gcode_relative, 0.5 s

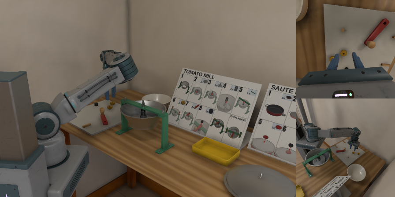R 610 -117 92, -1 0 -100, -90 44 1, 43. Camera -849 -505 656, 93 11 -36, 12 -99 0

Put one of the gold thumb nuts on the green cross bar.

G91 G1 X12.5 Y9.7 Z-26.9 A0.0 B0.0 C0.3 S42.8
